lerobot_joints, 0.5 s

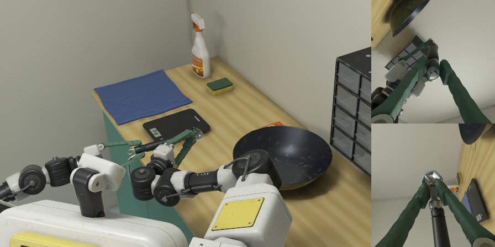R joints 125 3 -114 95 23 -104 -2, 743 -2 216, 98 -22 1, 0 -5 -100, 12. L joints 71 53 -44 117 -10 1 -166, 657 135 207, 59 -81 6, 48 41 78, 22. Torso joints 371. Camera -717 -575 1310, 77 31 -55, 33 -94 -7
{"right_j1.pos": 125.0, "right_j2.pos": 2.8, "right_j3.pos": -113.8, "right_j4.pos": 95.0, "right_j5.pos": 22.7, "right_j6.pos": -104.3, "right_j7.pos": -2.1, "right_grip.pos": 9, "left_j1.pos": 70.8, "left_j2.pos": 53.3, "left_j3.pos": -44.2, "left_j4.pos": 117.1, "left_j5.pos": -10.4, "left_j6.pos": 0.7, "left_j7.pos": -165.8, "left_grip.pos": 17, "t1.pos": 371.2}

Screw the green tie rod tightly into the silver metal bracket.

{"right_j1.pos": 125.0, "right_j2.pos": 2.8, "right_j3.pos": -113.7, "right_j4.pos": 95.1, "right_j5.pos": 22.7, "right_j6.pos": -104.3, "right_j7.pos": -2.1, "right_grip.pos": 0, "left_j1.pos": 70.9, "left_j2.pos": 53.3, "left_j3.pos": -44.2, "left_j4.pos": 117.0, "left_j5.pos": -10.6, "left_j6.pos": 0.8, "left_j7.pos": -165.9, "left_grip.pos": 32, "t1.pos": 371.2}
